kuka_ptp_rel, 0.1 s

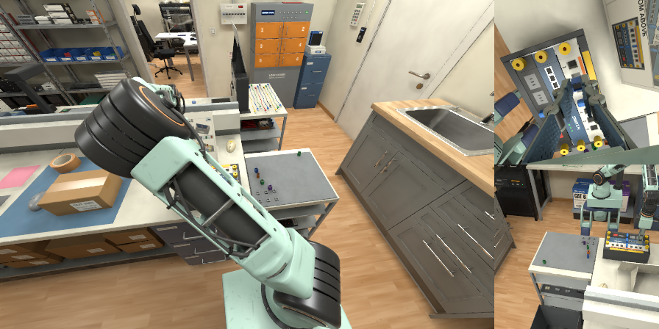R joints -58 45 -50 83 34 69 101, 529 252 177, 0 -1 -100, 99 -12 0, 16. Torso joints 399. Base. Camera -1 119 676, 67 -14 -72, -21 -98 0

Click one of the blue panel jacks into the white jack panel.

PTP_REL {A1 0.07, A2 1.04, A3 0.73, A4 -0.66, A5 0.44, A6 -0.46, A7 0.06}
GRIP(0.0)
